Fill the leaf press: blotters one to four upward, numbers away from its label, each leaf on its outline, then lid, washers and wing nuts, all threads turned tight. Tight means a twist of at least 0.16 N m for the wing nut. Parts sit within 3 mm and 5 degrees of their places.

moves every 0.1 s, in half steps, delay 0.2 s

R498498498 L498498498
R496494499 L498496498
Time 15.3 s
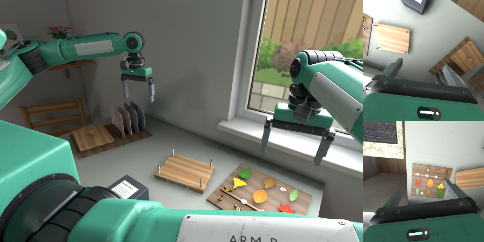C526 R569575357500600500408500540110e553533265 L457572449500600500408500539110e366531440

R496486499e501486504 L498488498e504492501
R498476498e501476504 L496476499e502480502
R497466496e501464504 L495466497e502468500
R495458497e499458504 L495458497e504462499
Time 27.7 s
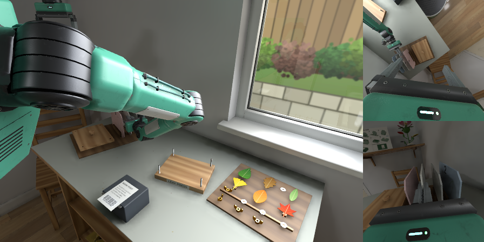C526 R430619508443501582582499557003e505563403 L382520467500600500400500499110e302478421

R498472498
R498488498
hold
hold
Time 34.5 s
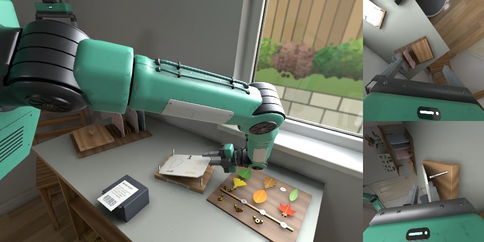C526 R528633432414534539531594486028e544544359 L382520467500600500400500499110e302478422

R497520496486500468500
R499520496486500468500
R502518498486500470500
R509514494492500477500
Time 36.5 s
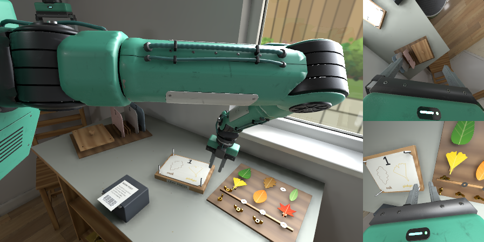C526 R537630412485599507590517459028e551519334 L382520467500600500400500499110e302479422

hold
R522500498500504498506
R553502499497508496516
R577508500495510495500
R593512499495514493510
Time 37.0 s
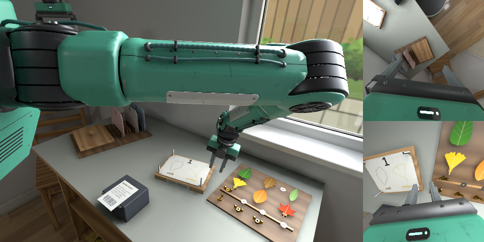C526 R539631412485599507589517458034e551519334 L382520467500600500400500499110e302479422

R602514500497516492500
R602514500496516491509
R600516500496514491500
R600514500496514491500
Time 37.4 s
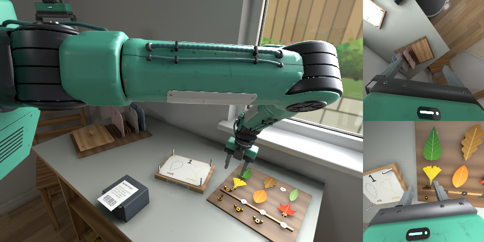C526 R559633412490599505585511449054e551520338 L382520467500600500400500499110e302479422

R600514500496516491500
R598512500496516491500e490520559
R579508500497512492500
R555500502499508494500
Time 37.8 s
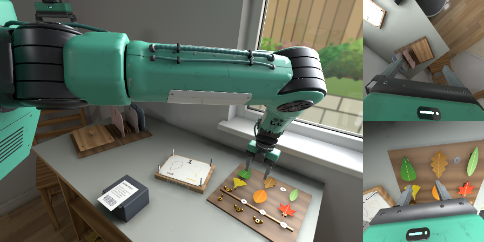C526 R581637412496600502579504439063e550524346 L382520467500600500400500499110e302479421

R528500497
hold
R497496496500500498500
hold
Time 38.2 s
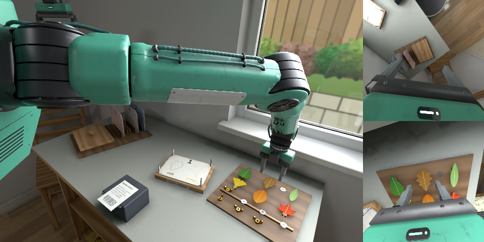C526 R595639412500600501575501434063e548527353 L382520467500600500400500499110e302478422

hold
hold
R500514498
R500530498
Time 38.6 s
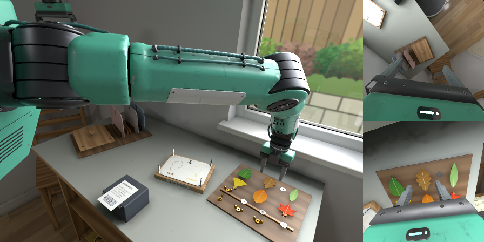C526 R595639412500600501575500434063e548527353 L382520467500600500400500499110e302478422

R498534498
R498526498
R498522498
R497516496
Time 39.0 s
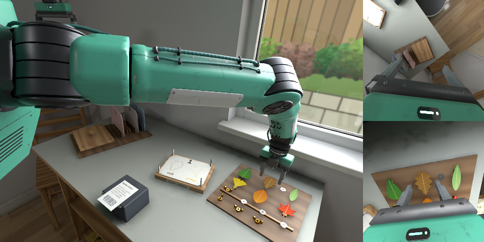C526 R595644412500600500575500434063e547530357 L382520467500600500400500499110e302478422

R497508496
hold
hold
R498496498500502500497
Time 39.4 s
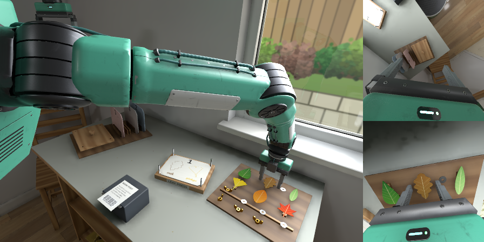C526 R595648412500600500575500434063e546533359 L382520467500600500400500499110e302478422

hold
R498496498500500500497
hold
R498496498500500500497
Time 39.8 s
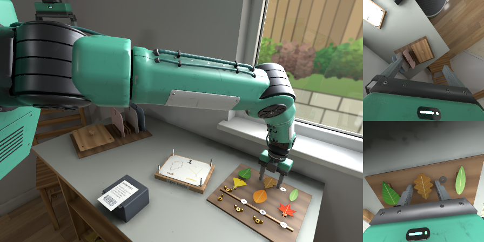C526 R595649412500600500574500433060e546533359 L382520467500600500400500499110e302478422

hold
R497496496500500500497
hold
R498496498500500498497
